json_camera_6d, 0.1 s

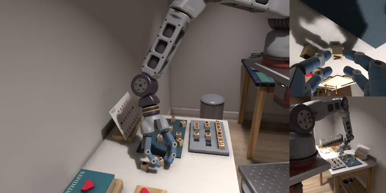R 56 208 665, 22 97 -9, 94 -19 29, 24, tips 18 -19 146, 18 21 146, -18 19 147, -18 -19 146. Base. Camera 491, -6 -91 -40
{"arm": {"position": [0.056, 0.208, 0.665], "rotation": [-0.268, 0.148, 0.952, 0.938, -0.185, 0.293], "gripper": 0.024, "thumb": [0.018, -0.019, 0.146], "index": [0.018, 0.021, 0.146], "middle": [-0.018, 0.019, 0.147], "ring": [-0.018, -0.019, 0.146]}, "base": [0.000, 0.000, 0.000]}

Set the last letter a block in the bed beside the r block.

{"arm": {"position": [0.056, 0.208, 0.665], "rotation": [-0.268, 0.148, 0.952, 0.938, -0.185, 0.293], "gripper": 0.016, "thumb": [0.018, -0.015, 0.146], "index": [0.018, 0.016, 0.146], "middle": [-0.018, 0.014, 0.147], "ring": [-0.018, -0.014, 0.146]}, "base": [0.000, 0.000, 0.000]}
